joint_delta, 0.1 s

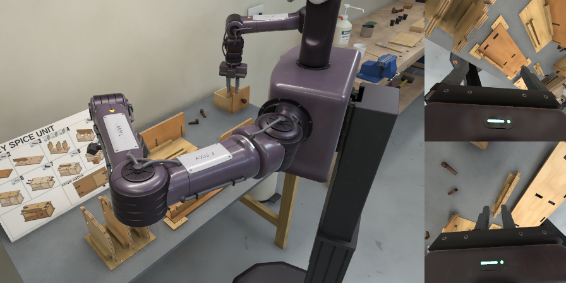R joints 122 75 -125 100 -84 7 13, 435 -429 209, 0 0 -100, -98 -18 0, 24. L joints 100 63 -97 107 -74 22 -21, 462 202 245, -2 -40 -92, 36 -86 37, 110. Torso joints 830. Base. Camera -54 784 901, 35 -72 -60, -90 -43 -1

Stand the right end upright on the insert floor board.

R500500500500500500500500 L581440405480499500385500 B500500500
